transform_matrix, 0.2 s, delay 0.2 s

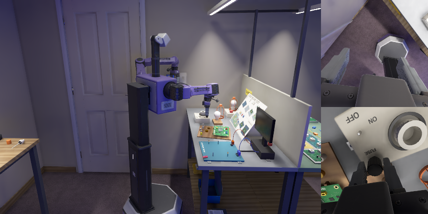R 563 -34 86, 0 0 -100, 75 66 0, 34. L 471 351 324, 0 0 -100, 0 -100 0, 94. Base. Camera -794 -1435 731, 50 82 -29, 85 -53 -1
right matrix: -0.657 0.754 0.003 0.563 0.754 0.657 0.000 -0.034 -0.002 0.002 -1.000 0.086; gripper: 0.034
left matrix: 1.000 0.000 0.000 0.471 0.000 -1.000 0.000 0.351 0.000 0.000 -1.000 0.324; gripper: 0.094
base: 0.000 0.000 0.000

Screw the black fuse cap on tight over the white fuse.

right matrix: -0.663 0.749 0.003 0.563 0.749 0.663 0.000 -0.034 -0.002 0.002 -1.000 0.086; gripper: 0.021
left matrix: 1.000 -0.001 0.000 0.470 -0.001 -1.000 0.000 0.351 0.000 0.000 -1.000 0.324
